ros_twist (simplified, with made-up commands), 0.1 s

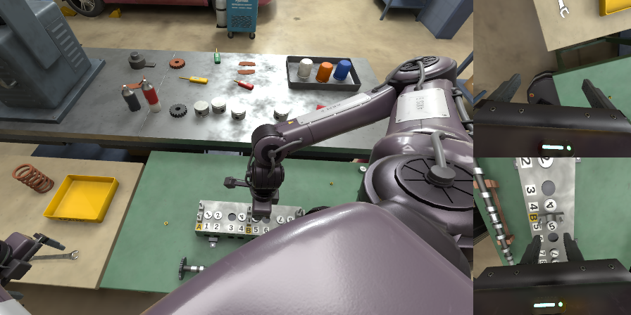R 284 -252 158, 0 0 -100, 76 -64 0, 40. L 479 305 182, 0 0 -100, 50 -87 0, 110. Base. Head -36 54. Camera 114 -44 790, 47 -35 -81, -59 -81 0

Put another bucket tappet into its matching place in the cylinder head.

right_twist: {linear: {x: 0.003, y: 0.003, z: 0.025}, angular: {x: 0.00, y: 0.00, z: 0.00}}
right_gripper: {position: 0.040}
left_twist: {linear: {x: 0.000, y: 0.000, z: 0.000}, angular: {x: 0.00, y: 0.00, z: 0.00}}
left_gripper: {position: 0.110}
cmd_vel: {linear: {x: 0.000, y: 0.000}, angular: {z: 0.00}}
head: {pan: 0.00, tilt: 0.00}
